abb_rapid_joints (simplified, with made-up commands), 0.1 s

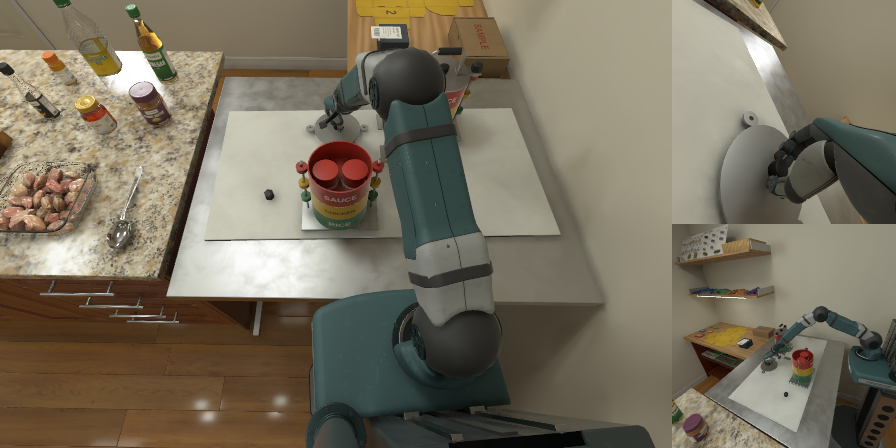R joints -9 56 80 6 -15, 741 109 37, 6 -15 -99, 94 35 0, 23, tips 15 29 124, 24 67 125, 6 66 125. Torso joints 712. Base. Head -4 62. Camera 4 168 764, 46 -3 -88, -7 -100 0
MoveAbsJ [-8.6,55.9,80.2,5.8,-15.0], v10, fine, tool0;
g_MoveTo 22.5;
Set_thumb [15.4,29.0,123.8];
Set_index [23.6,66.5,125.1];
Set_middle [6.2,66.5,124.8];
Set_torso [711.7];
Set_base [0.0,0.0,0.0];
Set_head [-4.3,62.2];

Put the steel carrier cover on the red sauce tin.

g_MoveTo 0.0;
Set_thumb [17.4,53.0,114.8];
Set_index [22.6,56.5,122.1];
Set_middle [6.2,56.5,120.8];
